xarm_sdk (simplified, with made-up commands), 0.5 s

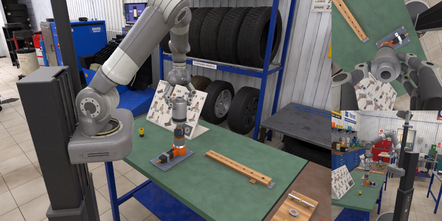R 387 312 305, -1 -2 -100, -100 -9 1, 68, tips 0 -49 175, 30 32 178, 0 43 178, -30 31 178. Base. Camera 229 -784 752, 8 91 -40, 100 -9 -2
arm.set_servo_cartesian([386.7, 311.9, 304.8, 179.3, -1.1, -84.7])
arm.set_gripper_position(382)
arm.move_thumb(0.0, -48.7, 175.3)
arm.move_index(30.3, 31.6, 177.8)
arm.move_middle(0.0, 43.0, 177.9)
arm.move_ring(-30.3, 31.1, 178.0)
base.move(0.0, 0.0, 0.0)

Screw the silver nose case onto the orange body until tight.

arm.set_servo_cartesian([386.2, 312.3, 235.6, 179.3, -1.1, -84.7])
arm.set_gripper_position(300)
arm.move_thumb(0.0, -23.7, 170.3)
arm.move_index(30.3, 18.0, 174.5)
arm.move_middle(0.0, 28.4, 175.7)
arm.move_ring(-30.3, 17.6, 174.7)
base.move(0.3, 0.0, 0.0)
